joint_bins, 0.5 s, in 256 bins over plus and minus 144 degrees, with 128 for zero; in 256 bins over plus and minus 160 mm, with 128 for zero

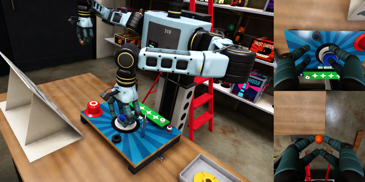R joints 122 102 -98 130 -80 112 -60, 307 -394 221, 0 0 -100, 0 -100 0, 16, tips 19 -17 131, 19 15 130, -19 6 128, -19 -6 128. L joints 96 45 -96 96 -85 88 -38, 497 188 131, -1 0 -100, 0 -100 0, 44, tips 18 30 130, 19 -31 131, -19 -31 131, -19 30 131. Torso joints 714. Base. Camera 850 576 534, -63 -60 -49, -73 68 10

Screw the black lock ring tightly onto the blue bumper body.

128 128 128 128 128 128 128 0 128 128 128 128 128 128 128 128 128 128 128 128 126 128 127 126 127 126 127 94 128 127 128 128 129 128 128 130 128 128 128 128 128 128 128 128
